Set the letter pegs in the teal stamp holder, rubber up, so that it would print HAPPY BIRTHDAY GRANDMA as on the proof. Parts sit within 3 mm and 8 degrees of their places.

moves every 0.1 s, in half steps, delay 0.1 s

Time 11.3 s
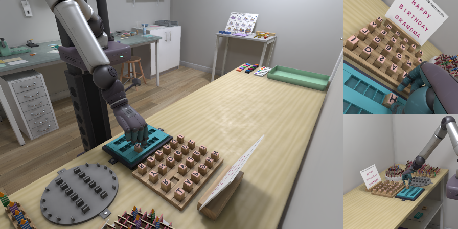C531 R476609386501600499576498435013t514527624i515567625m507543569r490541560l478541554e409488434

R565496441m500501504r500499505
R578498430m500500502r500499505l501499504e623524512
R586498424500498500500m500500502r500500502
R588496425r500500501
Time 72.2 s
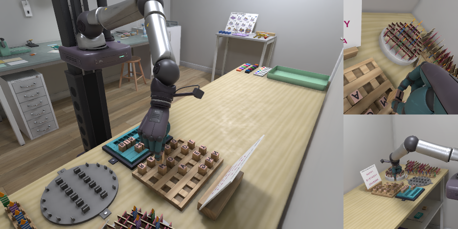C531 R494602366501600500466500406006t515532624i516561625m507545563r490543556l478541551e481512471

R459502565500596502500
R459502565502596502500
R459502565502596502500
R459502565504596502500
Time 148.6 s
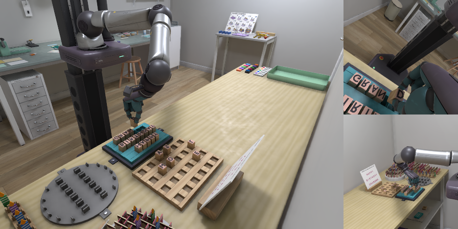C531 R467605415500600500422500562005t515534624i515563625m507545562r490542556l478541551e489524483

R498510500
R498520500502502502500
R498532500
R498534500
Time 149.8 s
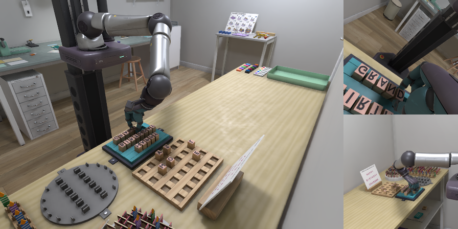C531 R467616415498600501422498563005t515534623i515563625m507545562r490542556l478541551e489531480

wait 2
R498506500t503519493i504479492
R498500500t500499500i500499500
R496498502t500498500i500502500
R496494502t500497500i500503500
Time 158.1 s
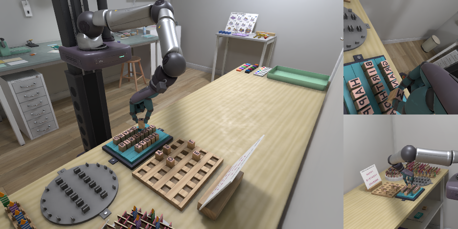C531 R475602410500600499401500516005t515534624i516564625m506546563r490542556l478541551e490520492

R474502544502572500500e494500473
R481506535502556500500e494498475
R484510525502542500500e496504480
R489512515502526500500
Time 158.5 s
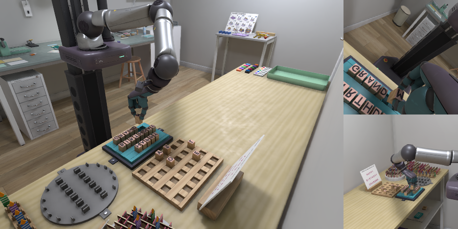C531 R471603418500600499418500557005t515534624i516564625m506546563r490542556l478541551e489519487

R493512510502514500500
R496508504
hold
Rt507537481r499501499
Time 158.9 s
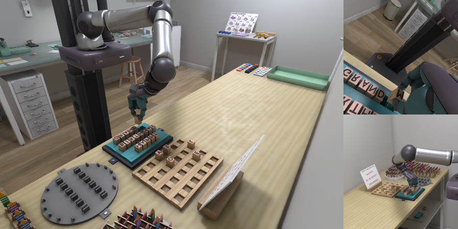C531 R471605419500600500422500562005t515534624i516564625m506546563r490542556l478541551e489520486

R498500500
hold
hold
hold
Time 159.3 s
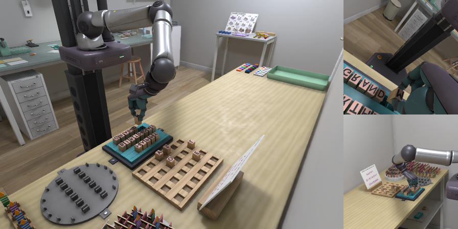C531 R471605419500600500422500562006t516534624i516564625m506546563r489543556l478541551e489520486

R496500500
R496500498
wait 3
R498510500
R500520500
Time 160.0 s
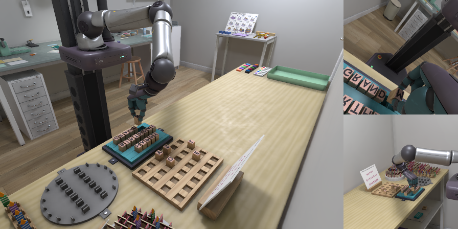C531 R471605419500600500422500562006t516534624i516564625m506546563r489543556l478541551e489521485

R500532500500500502500
R500534500
R498532500
R498526500
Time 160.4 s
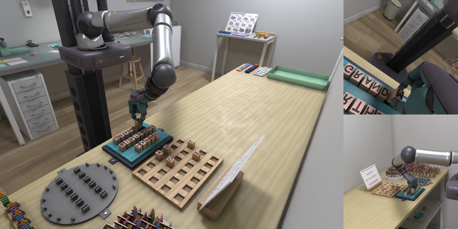C531 R471610419499600500422499562006t516534624i516564625m506546563r489543556l478541551e489523484

R496524500
R496524500
R498526500
R498526500
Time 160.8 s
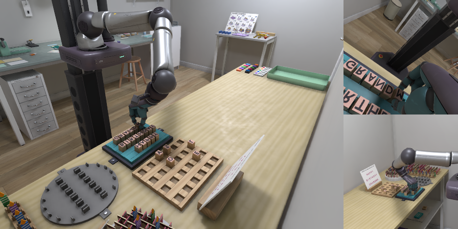C531 R471615419498600500422499562006t516534624i516564625m506546563r489543556l478541551e489527483

R498520500
hold
hold
R498506500t502520493i503479492
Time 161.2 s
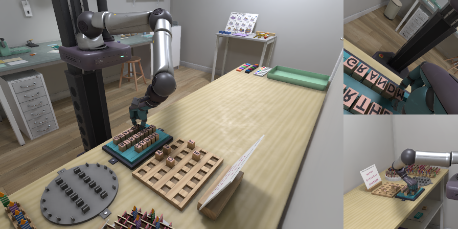C531 R471616419498600500422499562006t516534624i515564625m506546563r489543556l478541551e489527483

R498500500t500499500i500499500
R498498502t500498500i500502500
R496494502t501496500i501504500
R496480502e502494506
R496464500500498500500t500498500i500502500e501486510
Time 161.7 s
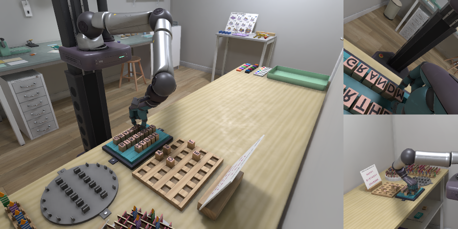C531 R471615419499600500422499562012t516530624i516568625m506546563r489543556l478541551e489526484

R498454498500494500500t500497500i500498500m500500501r500500501l500500501e501480512
R500454496500488500500t499497500i499498500m500499505r500499504e501478512
R505466490500476500500i499499500m500498507l501498505e503488514
R507482485500464500500m500497505r500498506l501499503
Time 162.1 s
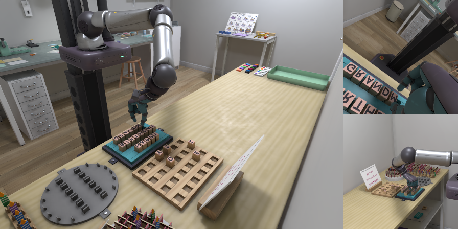C531 R471608419499600500419499558014t515527624i515566625m506545566r490542558l478541552e490524485

R512496477500446500500m500500502r500500504l501498504
R514500471500432500500m500500502r500501503l501498503
R519500465500418500500m500500502r500500502
R521498462500408500500m500500502r500500502l500500502
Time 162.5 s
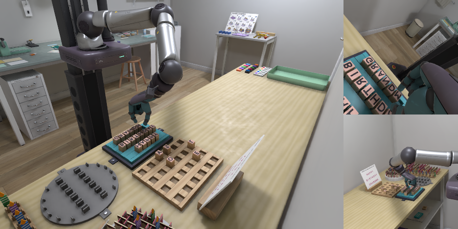C531 R474607414499600500403499522013t515526624i515567625m506543570r490541564l479538558e491523491

R521498460500404500500m500500502e506492551
R521498460500402500500m500500502r500500501e504488550
R521498458498402500500m500500502r500499501l500501501e502486546
R523498458498400498500m500500502
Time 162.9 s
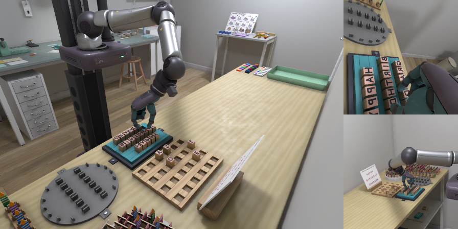C531 R478607406499600500407499464013t515526624i515567625m507543572r490541565l478539559e492520500

R523500458498400498500m500501502r500499501
R521500460500400498500
R521498458500400500500
R521498458498402500500
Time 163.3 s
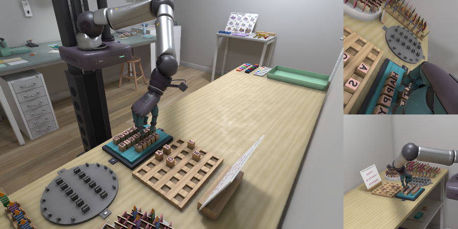C531 R482607399500600500444500417014t515526624i515567625m507543574r490540566l478539560e490511500

R521500458498402498500
R519500457500402498500
R519498459500406498500
R519496461500410498500
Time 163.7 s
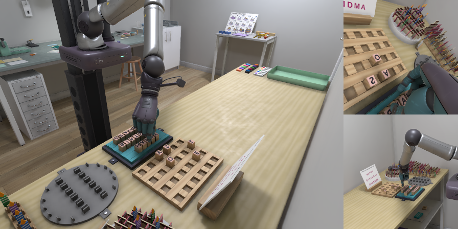C531 R486608393499600501493501400014t515526624i515567625m507543574r490540566l478539560e482497487

R521496464498414498500
R521494462498414496500
R521492464500418496500
R519490465500424496500
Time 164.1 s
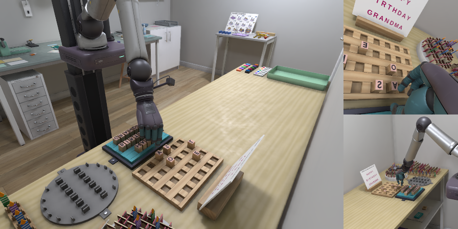C531 R490609387498600500544501410014t515526624i515567625m507543574r490540566l478539560e458484459

R514494469500436496500
R510506475500450496500
R506520480500464496500
R503534490500480498500
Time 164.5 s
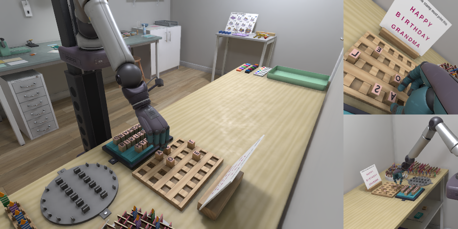C531 R492609381499600500574501433014t515526624i515567625m507543574r490540566l478539560e431488438

R500540496500490498500
R500538500
R500528502
R498514502
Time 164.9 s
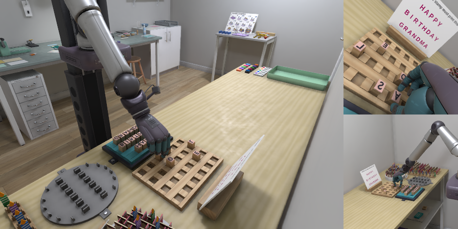C531 R493615380500600500578500438014t515526624i515567625m507543574r490540566l478539560e424496432

hold
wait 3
R500498502
R502498502
hold
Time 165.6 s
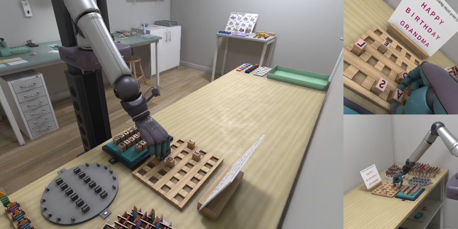C531 R493617380500600500578500438014t515526624i515567625m507543574r490540566l478539560e425498431

hold
hold
Rt500504500i500496500
Ri500495500
Rt500504500i501495500
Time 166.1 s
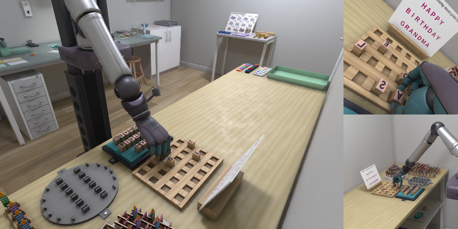C531 R493617380500600500578500438011t515528624i515565625m507543574r490540566l478539560e425498431

Rt500501500
Rt501513497i502487496m500500499r500500499l501500499
R498498502t503528489i505473488m500500497r500500497l501500497
R498496502t505539480i508463479
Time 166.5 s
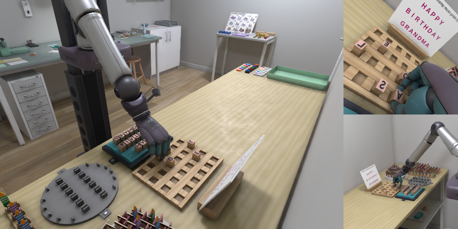C531 R493617380500600500578500438007t515530624i515562625m507544574r490540566l479539559e425498431

R498484502i508464480m500500497r500500497l501500497
R500470502t505538481i508463479m500500497r500500497
R500450502m500500497l500500498
R500436504500502500500m500500497r500500497l500500498
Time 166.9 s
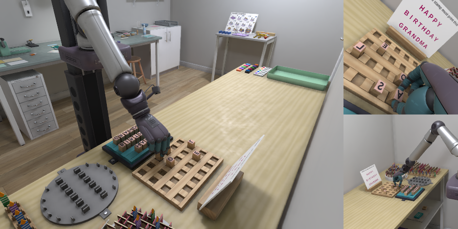C531 R493614380500600500578500438006t516532624i515562625m507544570r490540562l479539556e424496432

R498434506500508500500
R495446512500516500500m500500497r500501497l500501498
R493468517500530500500
R490486523502544500500m500500497r500501498l500501498
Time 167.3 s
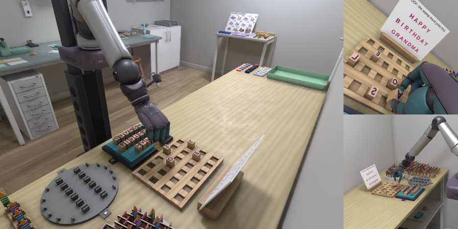C531 R492603382500600500573500431006t516532624i515562625m507544566r490540558l478540553e428485439

R488496531502560502500
R483498535500570502500m500501498r500501499l500501498
R483496537498578502500
R481494537498580500500
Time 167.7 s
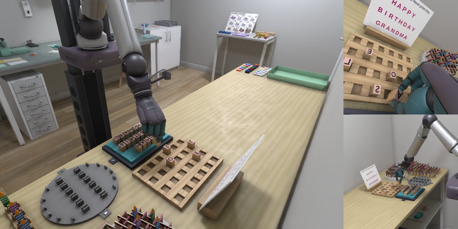C531 R490603388500600501541501409006t516532624i515561625m507545563r490541557l478541551e453480458

R481494539498582502500m500500499r500501499
R481494541498588502500
R481496543498592502500
R482496545498596502500e601616646
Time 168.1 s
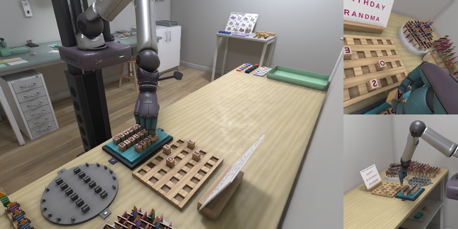C531 R487603394501600501490501401006t516532624i515561625m507545563r490542556l478542551e479491487

R480496545498596502500
R478498546500598502500
R476500546500598502500
R476502546500598502500
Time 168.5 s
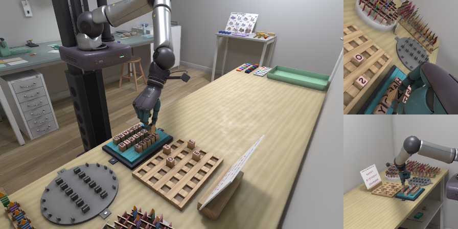C531 R484602401501600500442501418006t516532624i515561625m507545563r490542556l478542551e488505501

R476502546502596502500
R476502546502596502500
R474502546502596502500
R474502546502598502500
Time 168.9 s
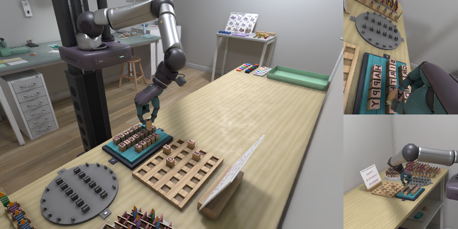C531 R481602409501600499407500463006t516532624i515562625m507545563r490542556l478542551e491515504

R474502546502596500500
R474502544504596500500e498516454
R475502542504590500500
R479500538504582500500
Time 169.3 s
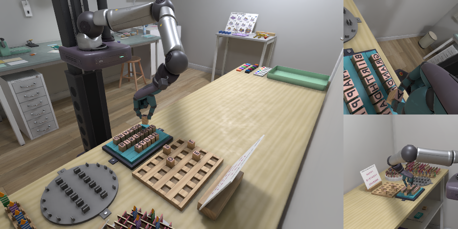C531 R477602418500600499404501527006t516532624i515562625m507545563r490542556l478542551e491519495

R481502533502568500500
R484506525502552500500
R488512519502536500500
R491514511502522500500
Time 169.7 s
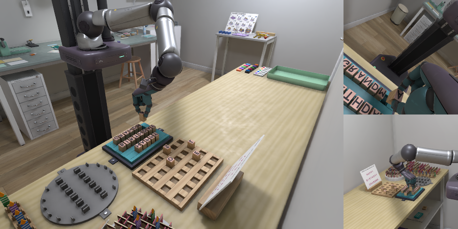C531 R475603423500600499417500556006t516532624i515562625m507545563r490542556l478542551e490518491

R496512506
R496508502500504498500
R498502500
hold
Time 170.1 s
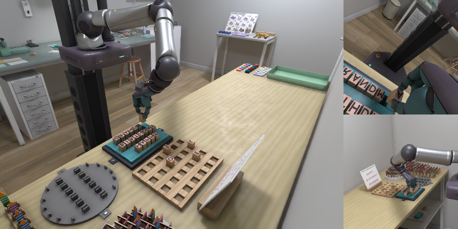C531 R474605424500600500422500562006t516532624i515562625m507545563r490542556l478542551e490519490

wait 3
R496500498
hold
hold
R496500500
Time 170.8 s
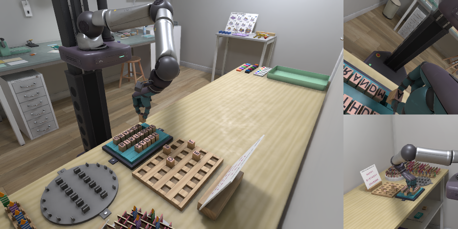C531 R474605423500600500422500562006t516532624i515561625m507545563r490542556l478542551e490519489

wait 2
R496510500500500502500
R496520502
R496530502500498502500
R498534502
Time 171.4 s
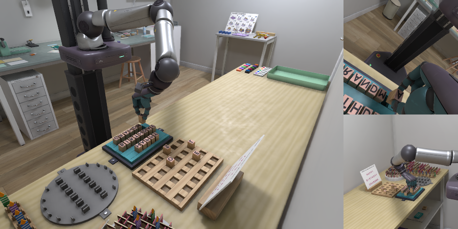C531 R474607424499600500422500562006t516532624i515561625m507545563r490542556l478542551e490521489

R498532500
R498528500
R498524500
R498524500
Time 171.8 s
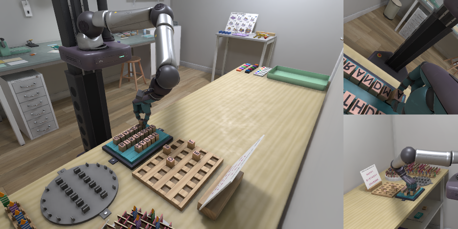C531 R474613424499600500421499561006t516532624i515561625m507545563r490542556l478542551e490524488

R498524500e502524498
R498526500e502526496
R498520500e500516494
Re500510496
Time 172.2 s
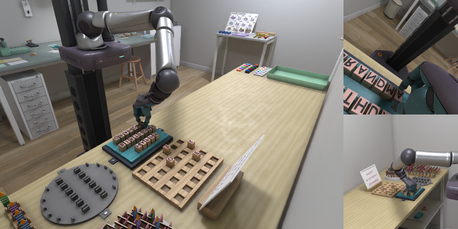C531 R474616424499600500421499562006t516532624i515562625m507545563r490542556l478542551e490526488

hold
hold
hold
R496506500t503529487i506470486r500501500
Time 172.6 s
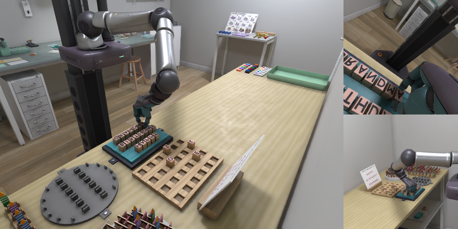C531 R474616424499600500421499562006t515532624i515562625m507545563r490542556l478542551e490526488

R496498500t501510497i502489497
R496496502t500499500i500501500r500499500
R496496502t500497500i500503500r500499500
R496490502t500497500i500504500
R496480500
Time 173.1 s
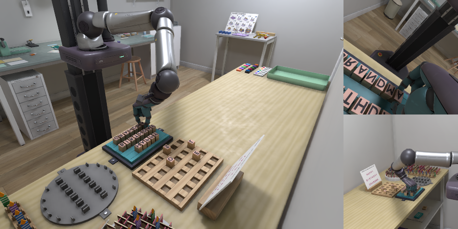C531 R474615424499600500421499562012t515528624i515565625m507545563r490542556l478542551e490526488

R498462500t500499500i500501500
R498444498
R503422492t500499500m500499503r500499502l500499502
R505408486t500493500i500506500m500499506r500499504l500499503
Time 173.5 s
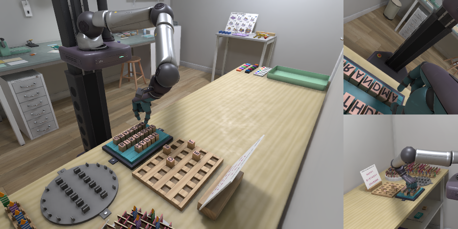C531 R474607423499600500421500562013t515527624i515566625m507544563r491542557l478541551e490520489

R512402475500502498500t500492500i500508500l501498506e489458489
R517406467m499500506r500499506l500500504
R521422460m499500506l500500502
R523440460r499500504l500500502
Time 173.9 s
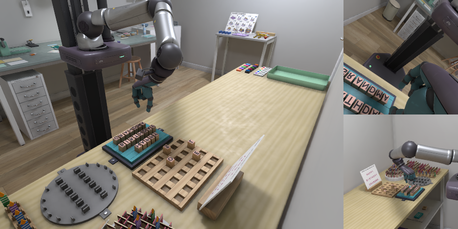C531 R477591418500600500422500562024t515520624i515574625m506543571r491540563l478540556e488513487

R519462465r500500502
R512478475t500500501m500500501r500500502
Rl500500501
Rl500500501
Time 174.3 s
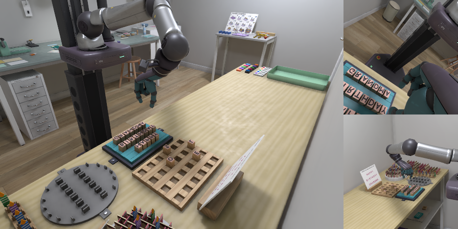C531 R480585413500600500422500562024t515519624i515574625m506543574r490540566l478540558e486512482

hold
R498500500l501499501
hold
hold
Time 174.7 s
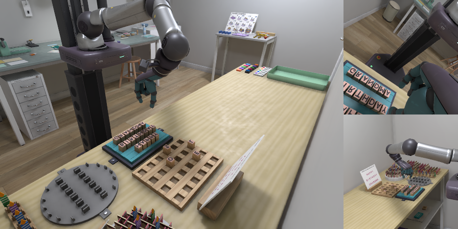C531 R480585413500600500422500562024t515520625i515574625m506543574r490540566l479539559e486513482

hold
hold
hold
hold
